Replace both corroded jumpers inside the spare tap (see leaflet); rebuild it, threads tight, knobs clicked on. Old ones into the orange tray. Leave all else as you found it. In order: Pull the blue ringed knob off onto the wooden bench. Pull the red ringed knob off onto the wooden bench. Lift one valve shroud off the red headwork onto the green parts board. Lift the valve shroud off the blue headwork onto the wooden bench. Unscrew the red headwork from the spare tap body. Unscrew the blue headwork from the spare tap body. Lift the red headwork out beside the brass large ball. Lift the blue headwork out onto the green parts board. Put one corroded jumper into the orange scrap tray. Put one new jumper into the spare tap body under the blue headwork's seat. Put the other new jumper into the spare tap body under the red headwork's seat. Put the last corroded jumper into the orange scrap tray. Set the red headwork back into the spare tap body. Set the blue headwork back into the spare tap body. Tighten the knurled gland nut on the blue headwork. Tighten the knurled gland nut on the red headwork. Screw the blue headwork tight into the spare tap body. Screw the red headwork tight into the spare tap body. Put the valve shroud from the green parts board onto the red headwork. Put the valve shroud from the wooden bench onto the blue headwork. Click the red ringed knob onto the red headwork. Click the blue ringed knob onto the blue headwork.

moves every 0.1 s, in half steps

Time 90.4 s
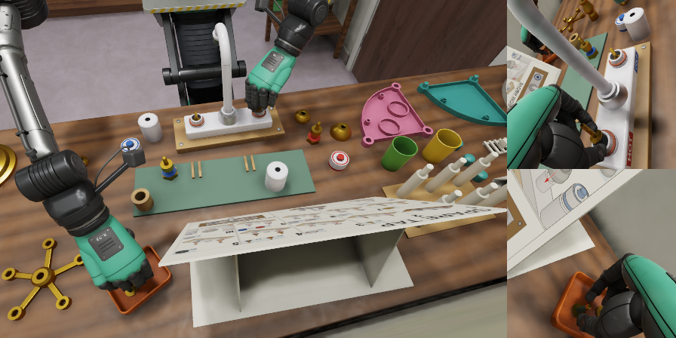C558 R456634281500600500564500423008t515530625i516563626m506543574r490541565l479539559e406561371 L509623374500600500568500573011t516471624i515435625m507456569r490459562l478461557e589557446

Rr500499501 L500472500t499502500i499493500m500500502r500500502
L504456501t500500501i500499499l500500502
L514460499i501503500m499500502r500500502
Rr500500501 L521474497t500499500m499500502l500500501
Lm500500502r500500502
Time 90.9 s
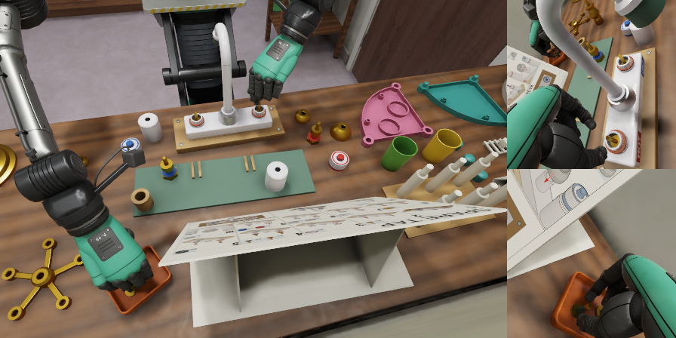C558 R456634281500600500564500423008t515530625i516563626m506543574r490540565l478539559e406561371 L511616373500600500568500573013t515472625i515432626m506456571r490459564l478461560e590555448

Li500502500m500500502r500501501
L500500500
Lm500500502
R500494500 L509498502
R500480500 L527496508
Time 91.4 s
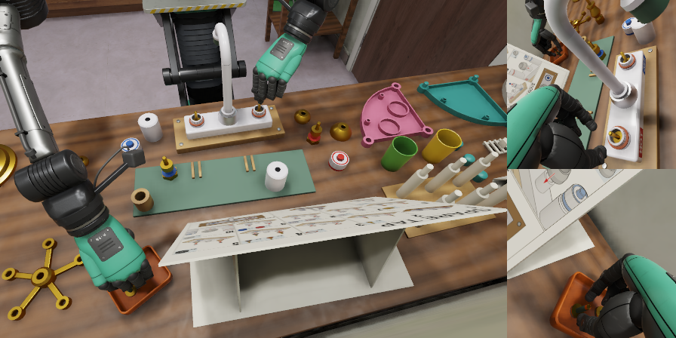C558 R456634281500600500564500423008t515530625i516563626m506543574r490540566l478539559e405561371 L514615373500600500568500573011t515471624i515434626m506456574r490460566l479461560e590554449

R500468500 L543496511
R500464503 L546500511
R500472503 L536502508
R498484499 L519502503
R500496500
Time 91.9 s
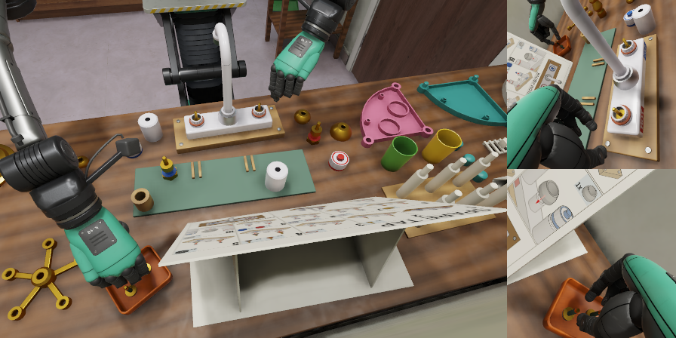C558 R456627281500600500564500423008t515530625i516563626m506543574r490540566l478539559e403557371 L522615375500600500568500573011t515471624i515434626m506456574r490460566l479461560e592553457

L500500500
hold
Lt500501500i500499500
Lt500508502i500491502m499500508
Lt500521502i503477502m498492529
Lt500533500i506467499m499464546
Lt500532497i506471496m500441539
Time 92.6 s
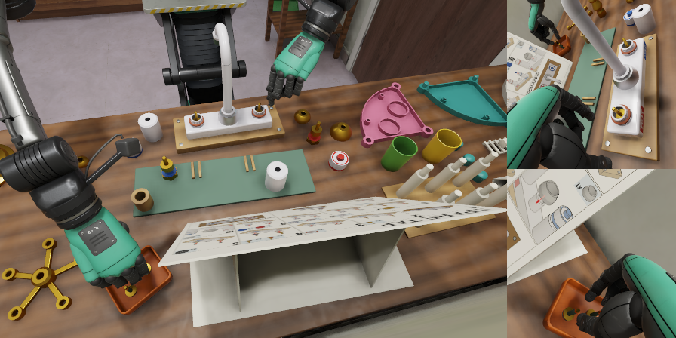C558 R456627281500600500564500423008t515530625i516563626m506543574r490540566l478539559e403557371 L522615375500600500568500573035t515485627i517418628m505453595r490460566l479461560e592553457

Li506483496m502449519
Li503493498m502471503
hold
hold
Lm500499500
Rt500495501i500508501m499500505
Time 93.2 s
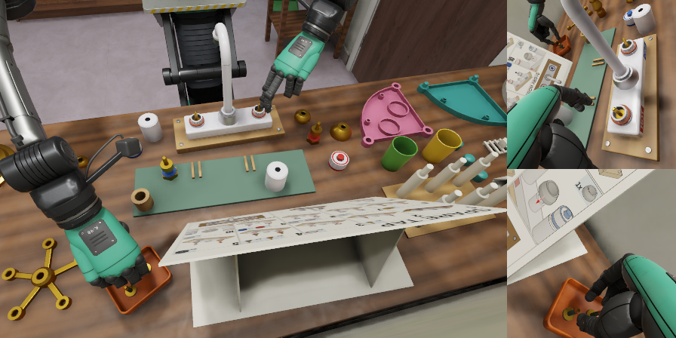C558 R456627281500600500564500423008t515530625i516563626m506543574r490540566l478539559e403557371 L522615375500600500568500573096t515512623i524394624m506394625r490460566l479461560e592553457

Rt500481502i501522502m499505524
Rt500467500i504533500m498528543
Rt500465497i507533497m498550542
Rt500475496i506521496m500550524
Ri504510498m503536507
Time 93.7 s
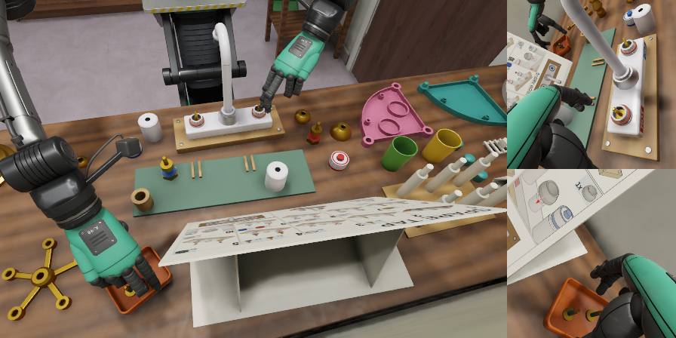C558 R456627281500600500564500423088t515492624i522603625m504588625r490540566l478539559e403557371 L522615375500600500568500573096t515512623i524394624m506394625r490460566l479461560e592553457

Ri502503499m502518501
hold
R500498503t500507501i500494501m501497499 L500500500500498500500t500498501i500506502m500502500
R501494517500506500500t500513501i500489501m500490499e479474500 L512500495500492500500t500493501i500512501m500508500
R502488537500512500500t500516501i500485501m500489500 L525502490500486500500t500489501i500515501m500512500
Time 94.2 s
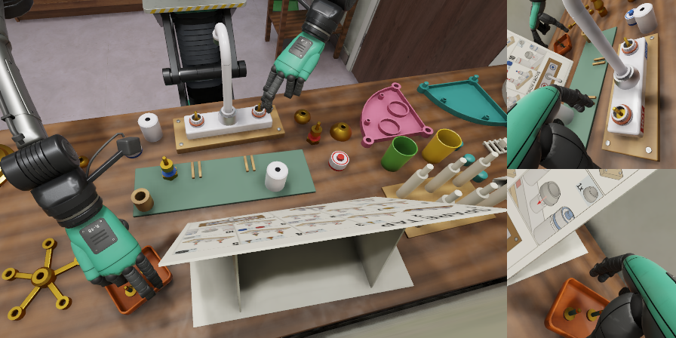C558 R456627282500600500564500423095t515492624i523602625m506602625r490540566l478539559e401555371 L522615375500600500568500574096t515511623i523398625m506395625r490460566l479461560e592553458

R501482559500514500500t500513500i500487500m500487500 L532502485500484500500t500487501i500511500m500512500
R502480576500514500500t500513500i500488500m500487500 L532504485500486500500i500511500m500512500
R503482582500516500500t500513500i500488500m500488500 L532504485498486499500i500512500m500512500
R504482583503516500500t500512500i500488500m500488500e452460519 L533504486498486499500t500497498i500511500m500512500
R507480583503514500500t500504500i500495500m500494500e453476520 L533504486500488500500t500492499i500505500m500512500
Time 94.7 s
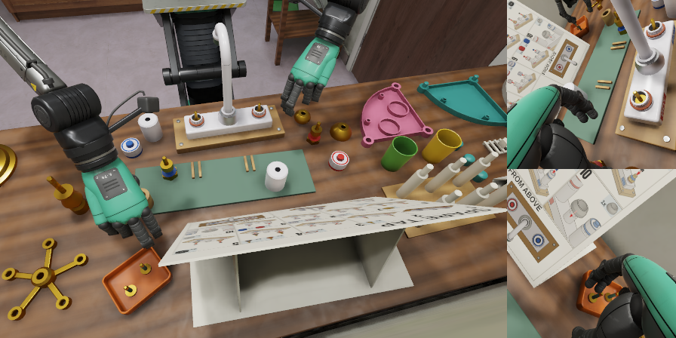C558 R458622301500600499552499414049t515516624i523578625m506581625r490540566l478539559e387541375 L531616371500600500556500583062t515496625i523421626m506417625r490460566l479461560e592553460

R506480582502514501500t500502500i500496500m500495500e459480520 L532504485500488500500t500490500i500505500m500505500
R506480582500514500500t500499500i500499500m500499500e464478519 L530504484500488500500t500488500m500505500
R506482582500514500500t501503500i500497500m500498500r500500498l500500498 L532506485500486500500t500498500m500502500
R506484582502516501500t500502500i500499500m500498500r500499500l501500500 L532508485500486500500t500497500i500504500m500505500r500500498l500499498
R507488580502516501500t500504500i500498500r500500499 L532508485500486500500t500498500i500501500m500501500r500500501l501500500
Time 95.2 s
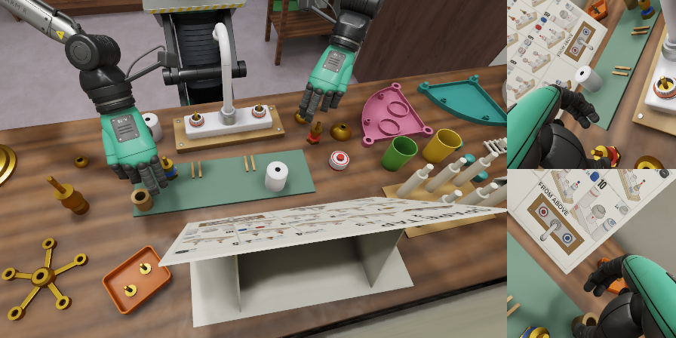C558 R459617323500600499540499408041t515519624i523574625m506576625r490540565l479539559e377537379 L540618367500600500546500589045t515485624i523426626m506426625r490460565l479461559e593553461

R506500566502514501500t500501500i500501500r500500501l500500501 L530514487500486500500i500501500m500501500r500500501
R505510546502512501500 L525518490498486499500t500496500i500498500m500499500l500500501
R503510524502508501500t500499500e505500497 L517514493m500499500
Re504494498 L505504497500496500500
hold
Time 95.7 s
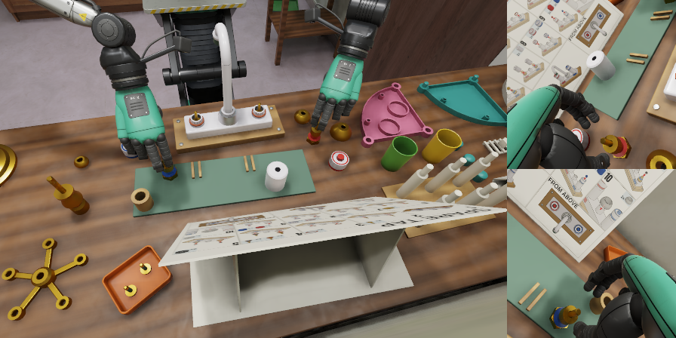C558 R460618334500600500532500405040t515520624i523575625m506575625r490540566l478539560e376537380 L545621364500600500537500593040t515481624i523426626m506426625r490460566l479461560e592554461

hold
R499524504 L500522500
R500548506t500501500 L498546499i500501500e498506485
R500560503i500499500m500499500 L498558499
R501554498t500503500i500497500m500498500 L501552498t500497500i500503500m500503500
